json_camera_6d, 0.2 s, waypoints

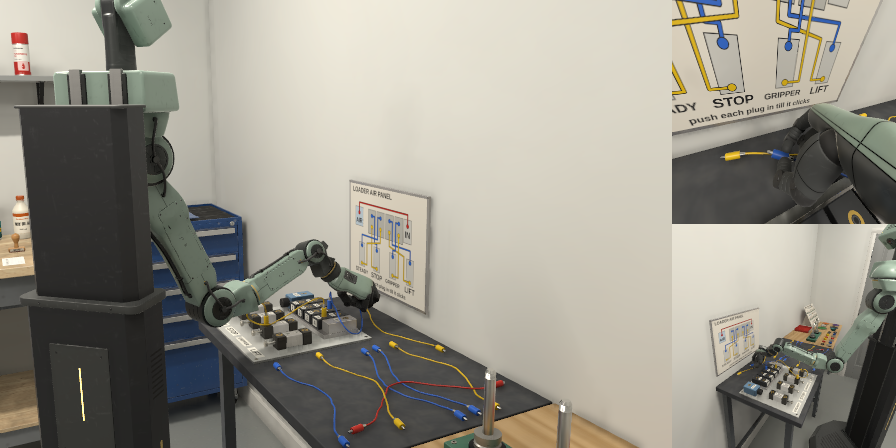R 75 251 1951, 11 77 63, 97 4 -22, 0, tips 22 43 128, 26 69 130, 8 54 76, -14 51 68. Base. Camera 651, 0 -98 -19
{"arm": {"position": [0.075, 0.251, 1.951], "rotation": [0.196, -0.637, 0.746, 0.974, 0.041, -0.221], "gripper": 0.000, "thumb": [0.022, 0.043, 0.128], "index": [0.026, 0.069, 0.130], "middle": [0.008, 0.054, 0.076], "ring": [-0.014, 0.051, 0.068]}, "base": [0.000, 0.000, 0.000]}

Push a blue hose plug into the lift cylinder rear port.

{"arm": {"position": [0.073, 0.241, 1.946], "rotation": [0.130, -0.629, 0.767, 0.988, 0.014, -0.156], "gripper": 0.000, "thumb": [0.024, 0.055, 0.121], "index": [0.027, 0.057, 0.124], "middle": [0.008, 0.053, 0.076], "ring": [-0.014, 0.051, 0.068]}, "base": [0.000, 0.000, 0.000]}
